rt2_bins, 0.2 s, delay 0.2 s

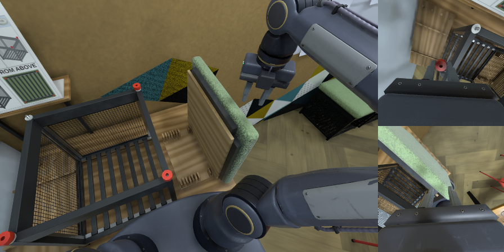R 290 -328 526, 3 0 -100, -64 -77 -2, 36. L 504 422 457, 0 3 -100, 26 -97 -3, 27. Base. Camera 39 -27 882, 53 -22 -82, -38 -92 0

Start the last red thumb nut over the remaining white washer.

0 128 128 128 128 128 128 172 153 117 124 130 127 155 200 128 128 128
